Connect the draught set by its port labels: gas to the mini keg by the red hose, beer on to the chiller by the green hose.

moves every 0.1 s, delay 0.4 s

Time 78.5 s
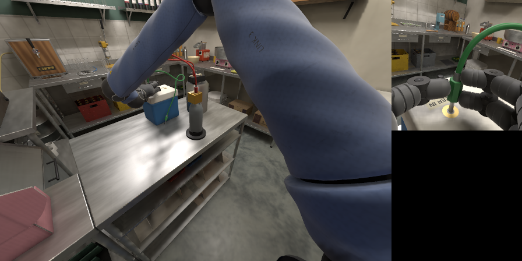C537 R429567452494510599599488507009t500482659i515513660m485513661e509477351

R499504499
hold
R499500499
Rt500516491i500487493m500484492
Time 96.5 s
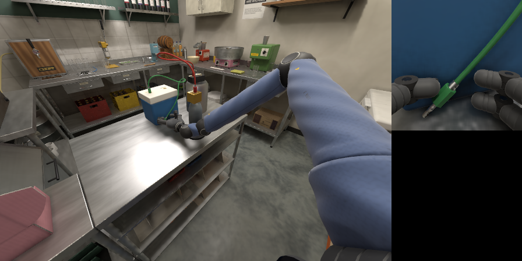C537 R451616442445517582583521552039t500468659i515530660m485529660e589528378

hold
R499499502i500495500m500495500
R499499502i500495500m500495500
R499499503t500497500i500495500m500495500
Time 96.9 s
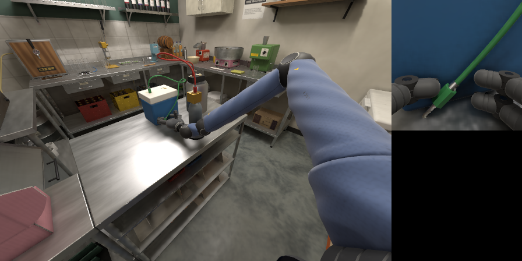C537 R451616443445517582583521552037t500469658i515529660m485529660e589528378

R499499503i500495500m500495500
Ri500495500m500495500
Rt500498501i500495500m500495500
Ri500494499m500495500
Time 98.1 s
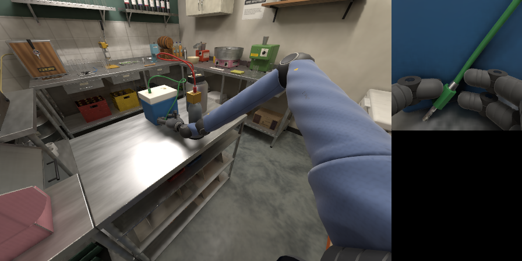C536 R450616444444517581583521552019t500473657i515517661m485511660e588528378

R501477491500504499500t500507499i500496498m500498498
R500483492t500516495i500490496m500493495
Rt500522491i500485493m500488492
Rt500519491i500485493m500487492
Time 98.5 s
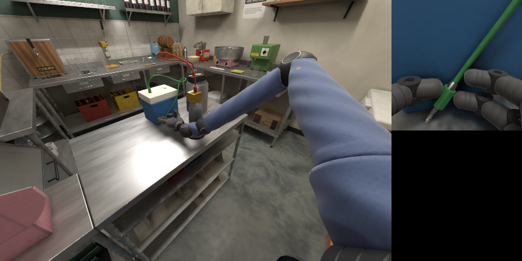C537 R451614442445517582583521552018t500472658i515518660m485506660e589527376

Rt500513494i500488495m500492495
Rt500498507i500502506m500508505
R499498498t500499507
Rt500500505i500504505
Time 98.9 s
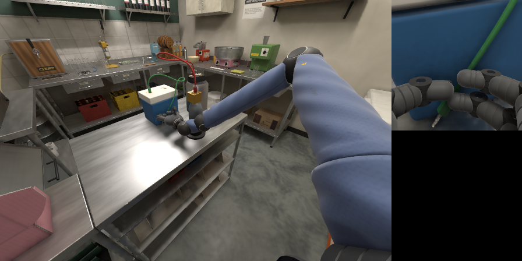C537 R451609440448517583585520549000t500488653i515507656m485499655e591524376

R499498498i500501501m500503501
Rt500507496i500494497m500495497
Rt500513491i500489493m500489493
Rt500516488i500486491m500486491
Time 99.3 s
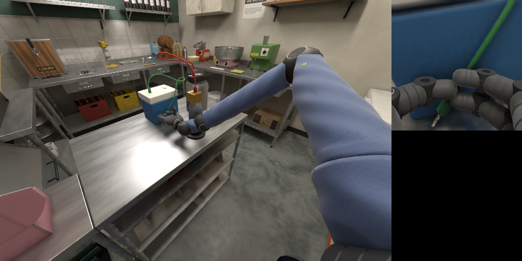C537 R451609440448517583585521549000t500489658i515505659m485504659e591524375

Rt500508495i500494496m500494496
Rt500504498i500497499m500497499
Rt500501500i500501500m500501500
Rt500499500i500502500m500502500
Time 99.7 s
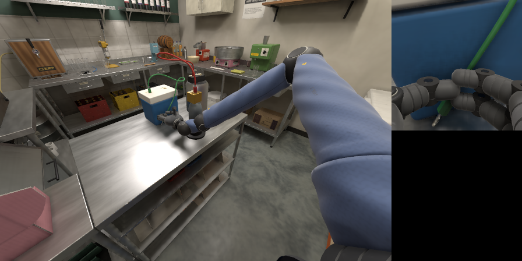C537 R451609440448517583585521549000t500493657i515504658m485504659e591524375

Rt500496501i500503501m500503501
hold
Ri500502501
R501499497t500496501i500505501m500505501
R503500495500500501500t500490501i500513501m500512501
R503501494499499502500t500486502i500517501m500517501
R502504494497497503500t500488501
R500506495496496504500t500494500e511513499
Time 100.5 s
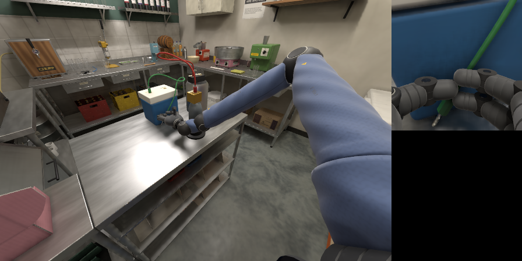C537 R451609440448517583585521549000t500489657i515506659m485506659e591524375

R499507496495496505500i500503500e517518500
R498507497495496505500e516524499
R498507498496496505500e516521500
R498505499497497504500e511515500
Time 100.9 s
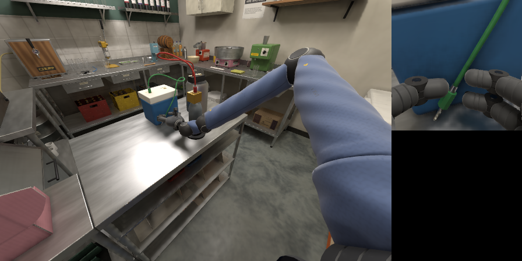C537 R452611438445518581583525550023t500476659i515522660m485522660e595526375

R498502499498498502500e506507500
hold
R499499499500499500500
hold
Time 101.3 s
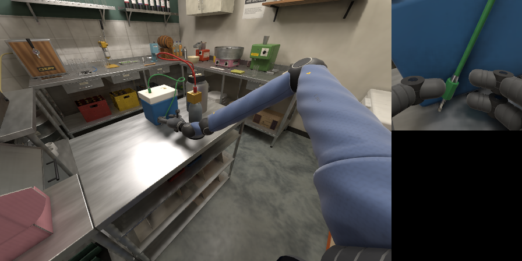C537 R452615437440519577578534552026t500475658i515524660m485523660e600534375

hold
hold
hold
hold
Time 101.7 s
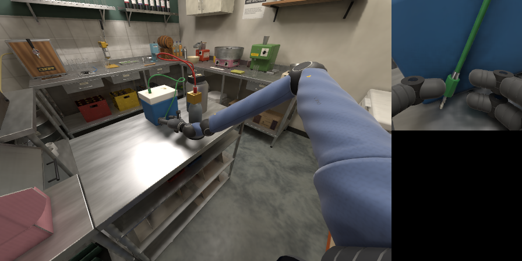C537 R451616437438519576577536553026t500475658i515524660m485523660e600535375

R500499500
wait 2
R499498499
hold
R497498500
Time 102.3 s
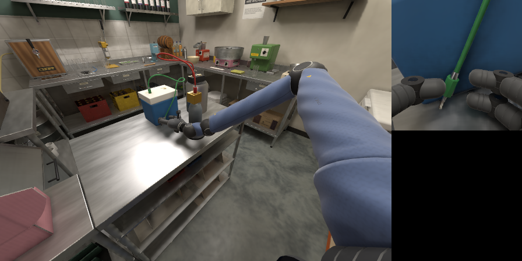C537 R452616437438519576577536554026t500475658i515524660m485523660e601535375

R495498501500500501500
R493498503
R492499505
R492500506
R494500505
R497500504
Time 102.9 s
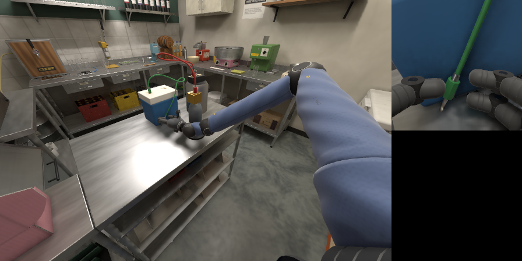C537 R450616439438519576576536553026t500475658i515524660m485523660e599535375

R498501503
R499502502500500500500
hold
Rt500499501
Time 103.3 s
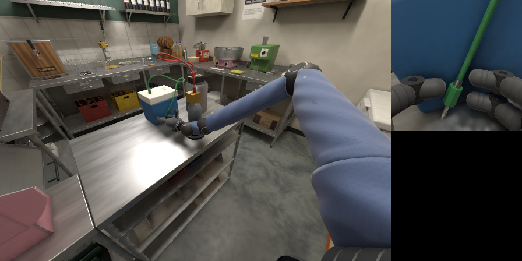C536 R447615441438519576576536554026t500475658i515524660m485523660e597536377

hold
Rt500498501
hold
Rt500500502i500498500m500498500
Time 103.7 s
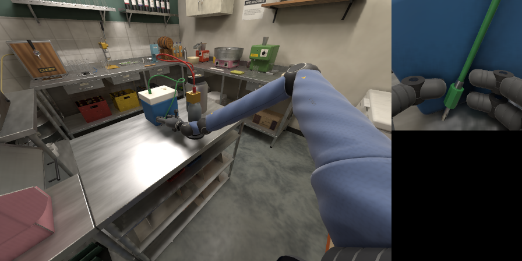C536 R447616442437518576576537554025t500476658i515524660m485523660e597536377

R499501501502500500500t500504501i500495500m500495500
R497501500504500500500
R496501500505500501500i500495500m500495500
R496499500506500501500t500503501i500495500m500495500
R496498499506499501500t500497501i500495500m500495500
R495498499505499501500i500495500m500495500
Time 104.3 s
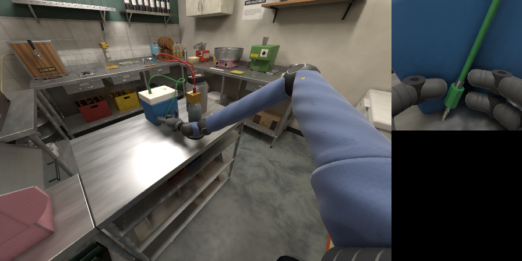C536 R447616441437516576575536555019t500479658i515520660m485520660e596537378

R495498499i500494500m500495500
R495497499502500500500m500495499
Ri500494499m500499499
Ri500494499
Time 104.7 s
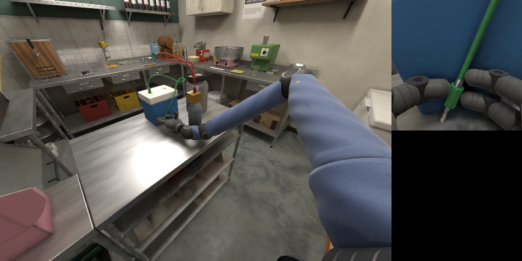C537 R447616440436510576574533558015t500479657i515518661m485515660e595541377

hold
Ri500494499
hold
hold
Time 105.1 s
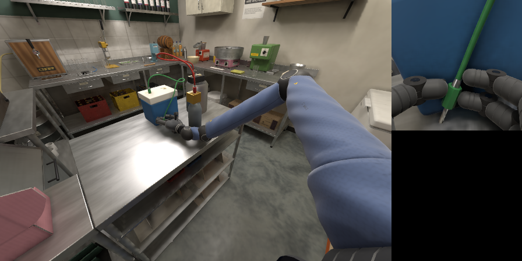C537 R446616440436509576574532559014t500478657i515516661m485513660e594542378

Rt500503500i500497498m500498499
R497498500500501500500t500509497i500493496m500494497
Rt500516493i500487493m500488494
R498499501500501499500t500519490i500484491m500485491
R499499501500501499500
R499499500500501499500i500484492m500485492
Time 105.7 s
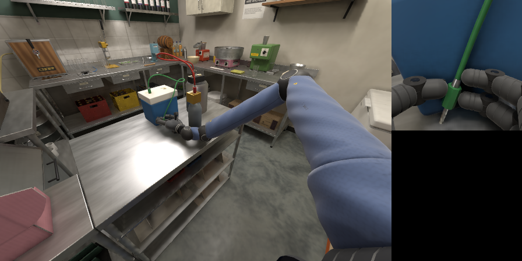C537 R446616440436508576574532559013t500478657i515515660m485512660e594542378

R499499500t500517491
R499497499500501499500
R499493496500503497500t500518491i500484491m500484491e498489500
R500487492500505495500
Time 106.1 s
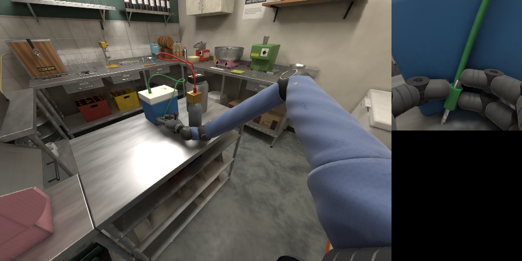C537 R446616440437509577575532558008t500481656i515513660m485512659e594542378

R499479484500507492500t500516492i500485492m500485492
R500475480500509490500t500518491i500483491m500483491
R500481485501506492500t500518490
hold
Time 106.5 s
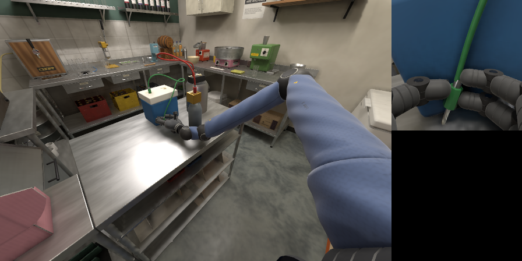C537 R446614439440511579578530555008t500482657i515513660m485512660e593537377

R500500499500501499500m500482490
Rt500515492i500485491m500485491
Rt500513494i500487493m500487493
hold
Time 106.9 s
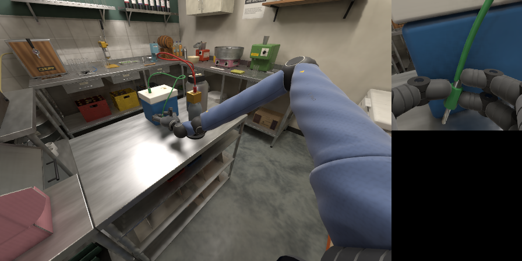C537 R447606434448516584585522548008t500482657i515513661m485512661e592530377

R499498498
R499498498
R499498498
R499498498
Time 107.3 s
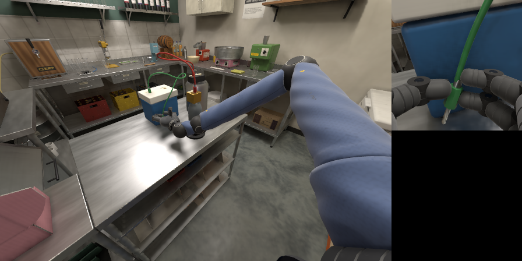C537 R447606434449516584585521548008t500482657i515513661m485512661e592530377

hold
hold
hold
hold
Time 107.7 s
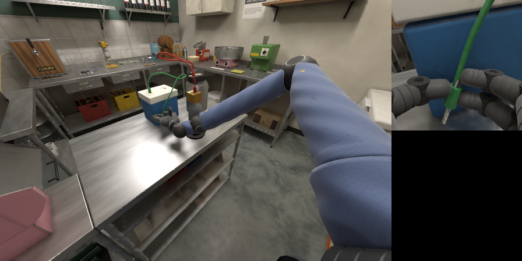C537 R447606434449516584585521548008t500482658i515513661m485512661e592530377

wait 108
R493490491501501499500
R486479483502501498500
R480468476502502497500t500514493i500486492m500486492
R477461473502502497500
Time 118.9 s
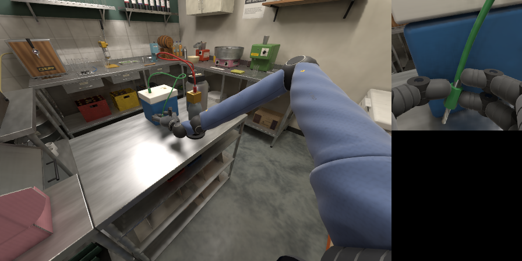C537 R447606433449516584585521548008t500482658i515513661m485512661e592530377

R479460474
R483462479501501498500e500535506
R485464483501501497500e496546506
R486464486t500515492i500485492m500485492e489549508
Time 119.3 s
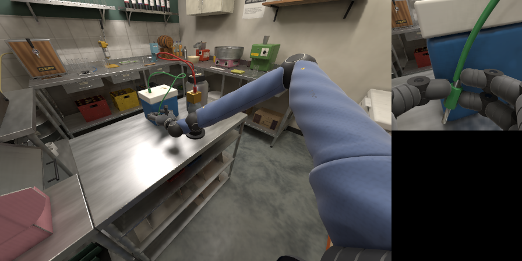C537 R442599428450516585586519547008t500482658i515513661m485512661e590529377

R487463487501501498500t500517491i500484491m500484491
R488462488501501498500t500519489i500482489m500482489
R489461489501501497500
R490459490501501497500e462495507
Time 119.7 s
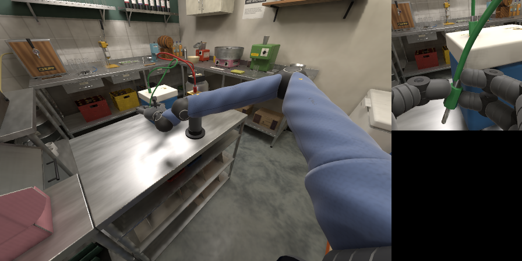C537 R435583419452516586588515546008t500482658i515513661m485512661e589542379

R490456492501501497500e466468503
R490450493501500497500
R492445495500499496500
R494436498499498495500
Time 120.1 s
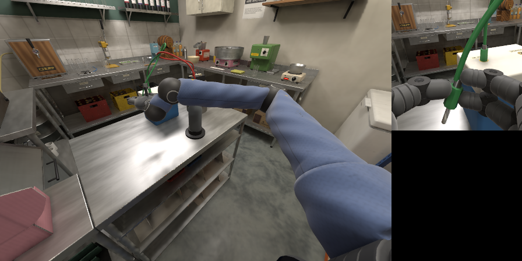C537 R430568415452517586588512546008t500482657i515513661m485512661e578558382

R496433501499497495500
R499434505499495495500
R504435511499493495500
R510437518499491495500e529483492
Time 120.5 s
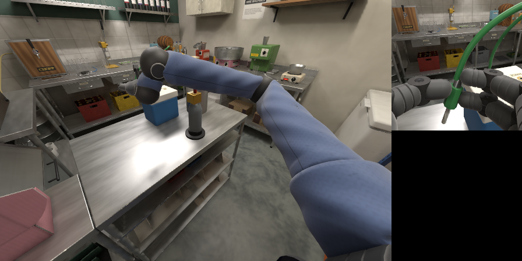C537 R427545413451519585587508548008t500482657i515513661m485512661e567539383

R518444526499490495500e545480488
R526452533500488496500e550493489
R534462539501487497500e553513492
R539476545502486497500
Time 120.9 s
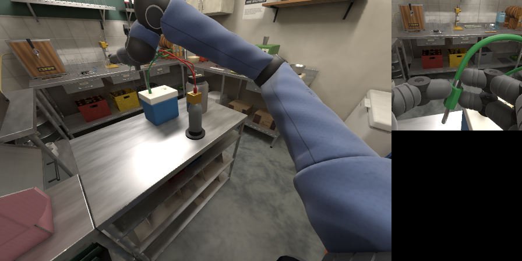C537 R428518417446524581584503555008t500482657i515513661m485512661e573526380

R543487548503487498500
R542495546504488499500
R535499537504490500500
R528501529503492500500
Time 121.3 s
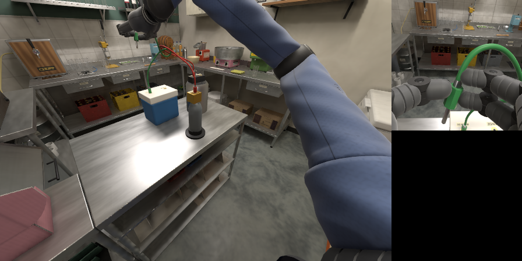C537 R439500432436529571574499567008t500482657i515513661m485512661e592525376

R523502524503493500500e525513492
R522502523503494501500e536488482
R524503523503494501500e543467473
R527503523503493501500e541459469
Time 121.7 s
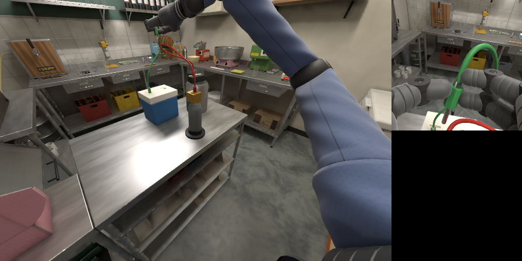C537 R454498447427528562564495577008t500483657i515513661m485512661e603533373

R528505523503493501500e533463471
R530507526503492501500e526467474
R532508528503491502500e519471478
R536509531504491502500e514477482
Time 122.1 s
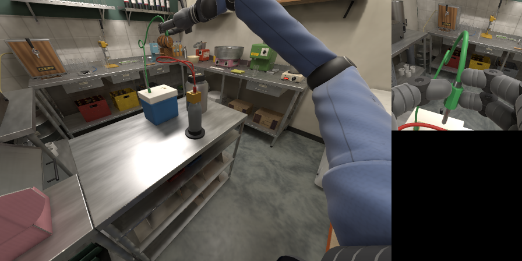C537 R464499458421526556556492582008t500483657i515513661m485512661e616527366

R542513533505489503500e508488489
R548517536505487505500t500516492i500484491m500484491e504501497
R548526535505486506500t500515492i500485491e499519509
R542535533506487507500t500516491i500484490m500483490e494533518
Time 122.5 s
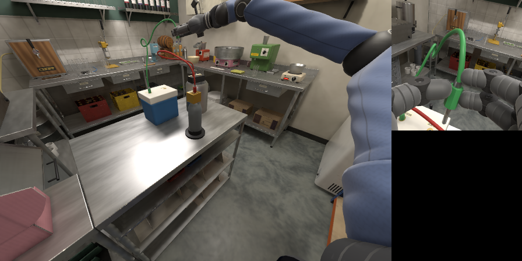C537 R479503471414522546545488589008t500483657i515513661m485512661e628509353

R532548527506489508500t500518489i500482489m500482489e490541522
R521556519505490509500e484543524
R510554510505493508500t500518490e485543522
R501547504505495506500e485539519
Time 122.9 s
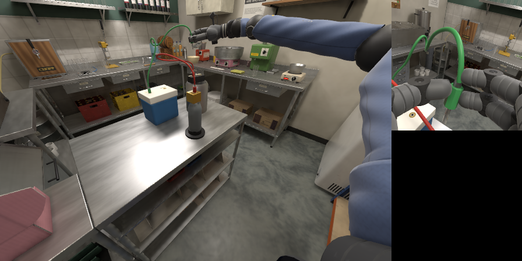C537 R498512485406513531528484594008t500482657i515513661m485513661e628513355

R497535500504497505500e488533514
R496525499503498503500
R497513499502499502500i500483490m500482490
Rt500514493i500486492m500485492
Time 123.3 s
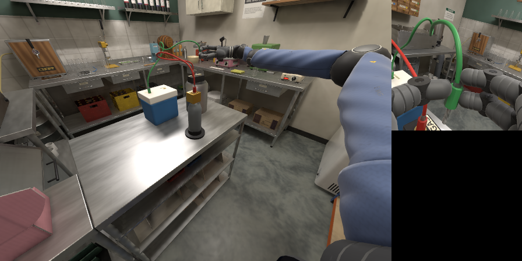C537 R507533492402502519518478596008t500483657i515513661m485513661e623526362

R498499498t500513493i500487492m500486492
hold
Rm500486492
hold
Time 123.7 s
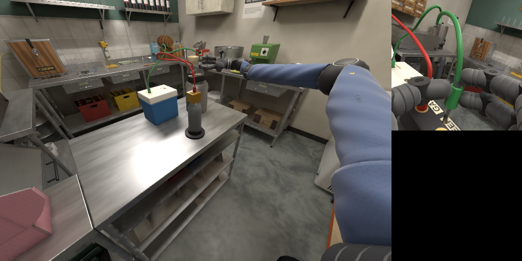C537 R506543492401498517517475595008t500483657i515513661m485513661e621531364

R499499499
R499501500
R500503500
R500504500499500500500
R500503500
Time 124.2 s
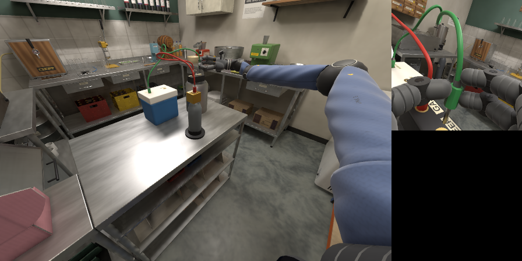C537 R506543492401498517517475595008t500482657i515513662m485513661e621532364

R499503500
R499503499
R499504499
R499504499
